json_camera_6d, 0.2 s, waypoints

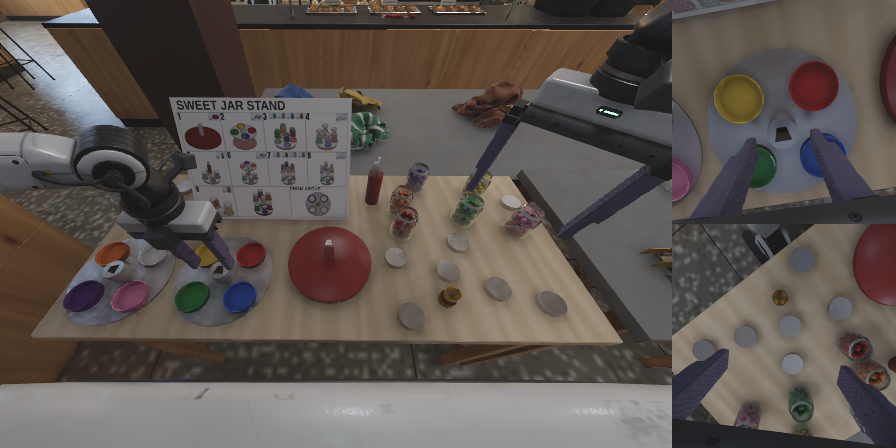R 285 -31 351, 0 61 79, -71 -56 43, 128. L -261 80 472, 0 61 79, 100 2 -2, 62. Base. Head 0 53. Camera 499, 0 -60 -80
{"right": {"position": [0.285, -0.031, 0.351], "rotation": [-0.706, 0.562, -0.430, -0.708, -0.561, 0.428], "gripper": 0.128}, "left": {"position": [-0.261, 0.080, 0.472], "rotation": [0.027, -0.794, 0.608, 1.000, 0.019, -0.020], "gripper": 0.062}, "base": [0.000, 0.000, 0.000], "head": [0.001, 0.921]}

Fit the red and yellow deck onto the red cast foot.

{"right": {"position": [0.284, -0.031, 0.351], "rotation": [-0.706, 0.562, -0.430, -0.708, -0.561, 0.429], "gripper": 0.128}, "left": {"position": [-0.263, 0.087, 0.480], "rotation": [0.024, -0.796, 0.605, 1.000, 0.017, -0.017], "gripper": 0.062}, "base": [-0.001, 0.000, 0.000], "head": [-0.011, 0.915]}
